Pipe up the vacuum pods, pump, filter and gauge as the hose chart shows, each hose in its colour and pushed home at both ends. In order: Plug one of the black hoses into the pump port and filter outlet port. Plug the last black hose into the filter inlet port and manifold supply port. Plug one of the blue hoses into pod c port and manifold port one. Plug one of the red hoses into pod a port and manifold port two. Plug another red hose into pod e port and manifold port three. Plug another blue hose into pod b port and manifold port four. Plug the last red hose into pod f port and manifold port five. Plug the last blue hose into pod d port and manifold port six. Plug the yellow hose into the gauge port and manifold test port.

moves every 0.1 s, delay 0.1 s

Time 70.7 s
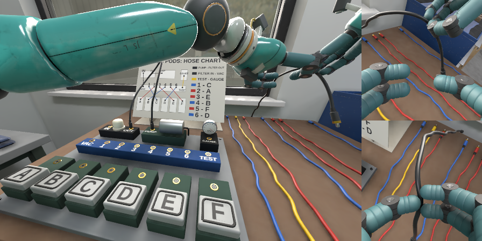C523 R585500335483581556593495536000t500490629i512507631m488506630e629443238 L561505323589536529539473412025t500522630i512480631m488480630e439498284 E500523

R485479504516504509500m500495497
R486479504516503508500
R487480504515503508500
R491488502510502505500
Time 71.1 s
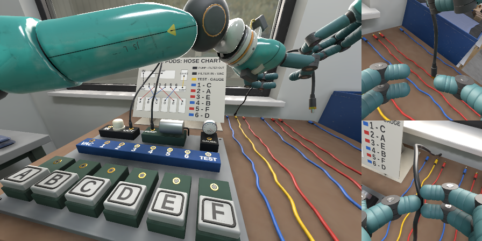C523 R578490337477562575595499530000t500490629i512507631m488506630e632444232 L561505323589536529539473412025t500522630i512480631m488480630e439498284 E500523

R497496501
hold
hold
hold
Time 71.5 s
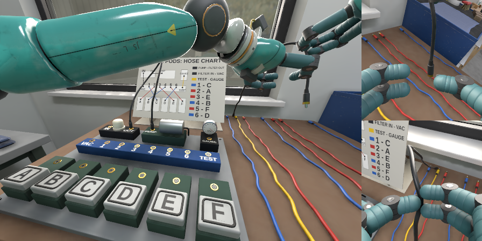C523 R577488338476557578596500529000t500490629i512506631m488506630e632444231 L561505323589536529539473412025t500522630i512480631m488480630e439498284 E500523

hold
hold
L499500499
hold
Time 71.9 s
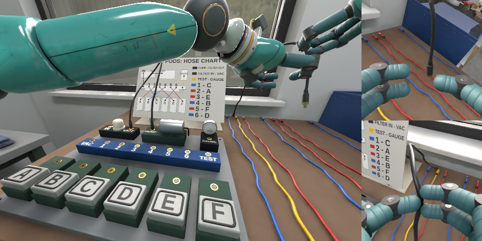C523 R577488338476557578596500529000t500490629i512506631m488506630e632444231 L561505323589536529539473412025t500522630i512480631m488480630e439498284 E500523

hold
hold
hold
hold
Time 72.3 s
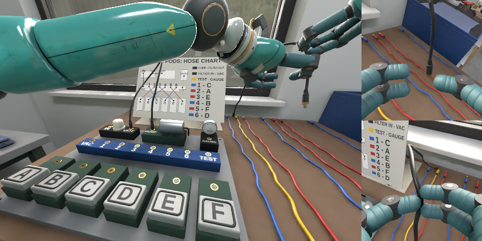C523 R577488338476557578596500529000t500490629i512506631m488506630e632444231 L561505322589536529539473412025t500522630i512480631m488480630e438498284 E500523

hold
hold
hold
L502501500
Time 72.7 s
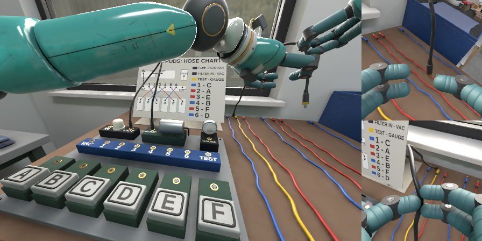C523 R577488338476557578596500529000t500490629i512506631m488506630e632444231 L561505322589536529539473412025t500522630i512480631m488480630e438498284 E500523

L513506499498499500500
L524510499496498501500
L528511499496497502500
L526510500
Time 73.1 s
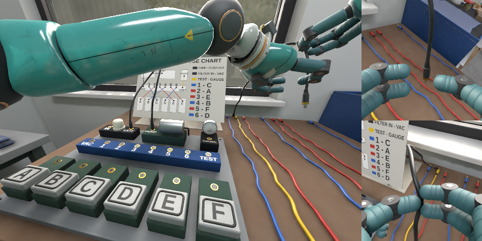C523 R577488338476557578596500529000t500490629i512506631m488506630e632444231 L568508322588538529541470414025t500522630i512480631m488480630e444499284 E500523

L521509501498498501500
L518508503
L515507504
L513506503
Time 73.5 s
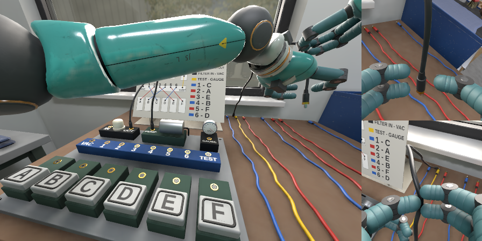C523 R577488338476557578596500529000t500490629i512506631m488506630e632444231 L577512323587540530544468416025t500522630i512480631m488480630e454499282 E500523

L507503502
L502501501
hold
hold
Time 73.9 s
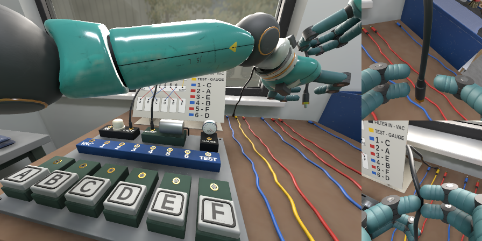C523 R577488338476557578596500529000t500490629i512506631m488506630e632444231 L579513324587540530544468416025t500522630i512480631m488480630e458498282 E500523

hold
hold
hold
hold
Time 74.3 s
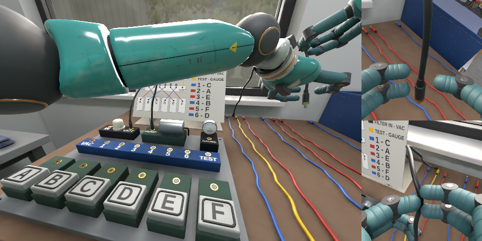C523 R577488338476557578596500529000t500490629i512506631m488506630e632444231 L579513324587540530544468416025t500522630i512480631m488480630e458498282 E500523

L499499500
L498499500t500495500i500504500m500504500
Lt500494500i500505500m500505500
Li500505500
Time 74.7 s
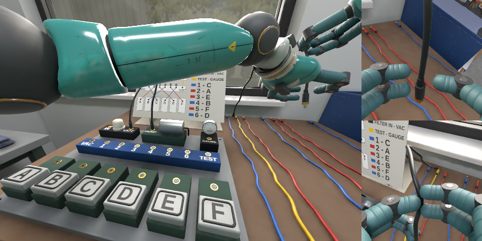C523 R577488338476557578596500529000t500490629i512506631m488506630e632444231 L579513324587540530544468416021t500519630i512481631m488481630e458498282 E500523

Lt500496500i500505500m500505500
Li500505500m500505500
Lt500497500i500505500m500505500
Lt500497499i500505500m500505500
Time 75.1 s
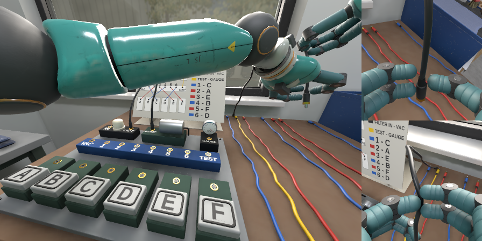C523 R577488338476557578596500529000t500490629i512506631m488506630e632444231 L579513324587540530544468416010t500515630i512487631m488487631e457498282 E500523

Lt500496499i500505500m500505500
Lt500501500i500505500m500500499
Li500505500m500499500
Li500506499
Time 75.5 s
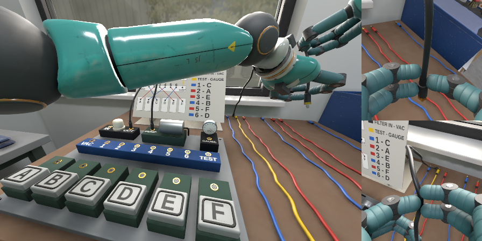C523 R577488338476557578596500529000t500490629i512506631m488506630e632444231 L579513324587540530544468416006t500514630i512492631m488489631e457498282 E500523

Lt500500499i500506499
Li500506499
Lt500496498i500501499m500502499
Lt500495498i500501498m500503499
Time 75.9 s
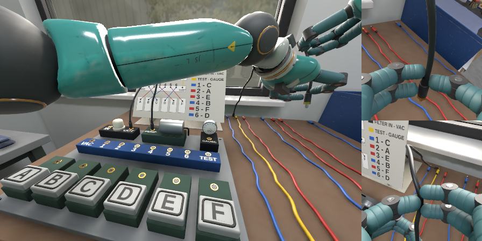C523 R577488338476557578596500529000t500490629i512506631m488506630e632444231 L579513324587540530544468416006t500516630i512496631m488489631e457498282 E500523

hold
hold
Li500503499
Rt500504497i500496497m500497498 Lt500494497i500505498m500503498
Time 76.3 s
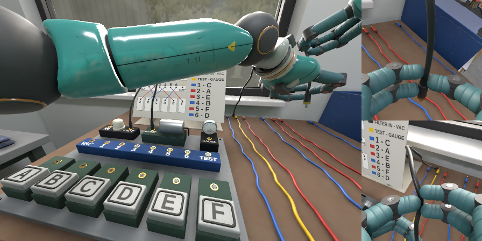C523 R577488338476557578596500529000t500490629i512506631m488506630e632444231 L579513324587540530544468416005t500514630i512494631m488490631e457498282 E500523

Rt500497499i500504499m500505499 Lt500492495i500507496m500506497
Rt500490500i500512499m500512500 Lt500491495i500508496
Rt500488501i500514500m500514500 Li500507496
Rt500491501m500511501
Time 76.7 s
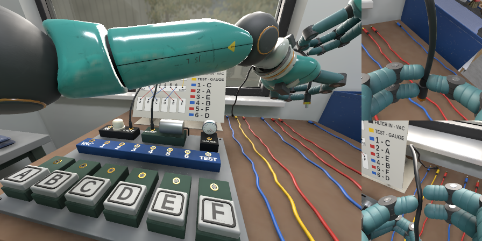C523 R577488338476557578596500529010t500485629i512512630m488512630e632444231 L579513324587540530544468416003t500513629i512495631m488491630e457498282 E500523

hold
hold
Li500507496
hold
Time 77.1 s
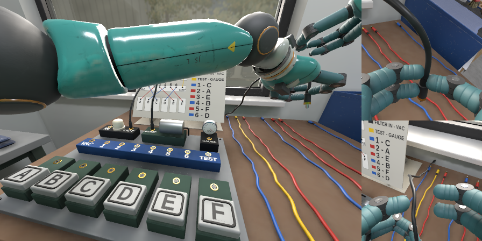C523 R577488338476557578596500529025t500478629i512520631m488520630e632444231 L579513324587540530544468416003t500513629i512495631m488491630e457498282 E500523

hold
hold
hold
R504494492
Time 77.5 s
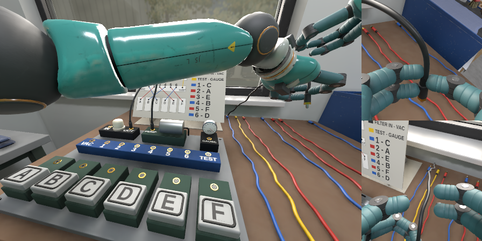C523 R577488338476557578596500529025t500478629i512521631m488520630e632444231 L579513324587540530544468416003t500513629i512495631m488491630e457498282 E500523

R512485480
R520479475
R526480478499499501500
R532482483
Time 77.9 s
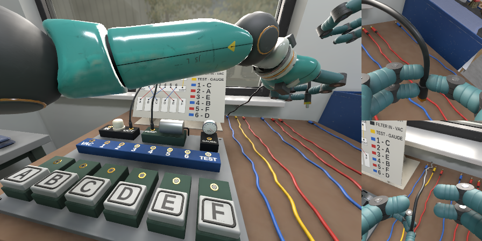C523 R583481330476557578596500529025t500478629i512521631m488520630e634444222 L579513324587540530544468416003t500513629i512495631m488491630e457498282 E500523

R537484489
R530489494
R514495497
hold
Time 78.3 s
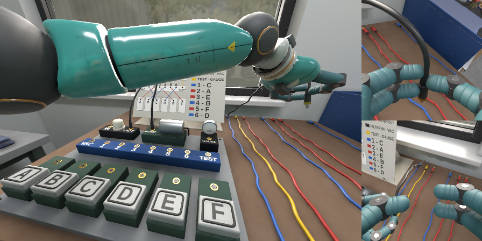C523 R596476325475558578596501530025t500478629i512521631m488521630e636445210 L579513324587540530544468416003t500513629i512495631m488491630e457498282 E500523

hold
hold
R509519495502505497500 L493483503504497505500
R519539489504510495500 L485467507508495509500
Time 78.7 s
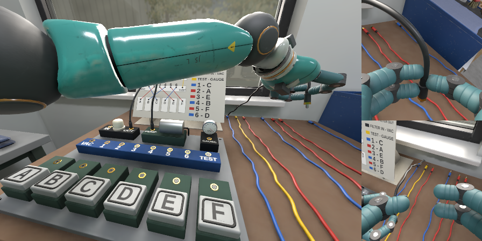C523 R596476325476557578596500529025t500478629i512521631m488521630e636445210 L578512324586540531544469416003t500513629i512494631m488491630e457498282 E500523

R522545484505510496500e502507479 L481460508509494510500t500491495i500508496m500506497
R521544483505506497500 L481462508509494511500
R521541482504501499500 L482462508509494511500
R522541480503497500500 L483465508509494510500
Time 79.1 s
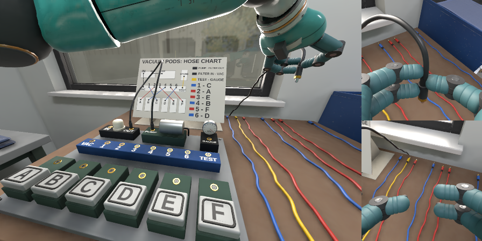C523 R606495319488553584598493518025t500478629i512521631m488521630e636447202 L570496328576548544555489417003t500513629i512494631m488491630e455487286 E500523

R517528485502496501500 L488475505507495507500
R509516491501496501500 L494487503504497504500
R505511494500497501500 L496492503502498503500
R505509494500497501500 L496493503502498502500
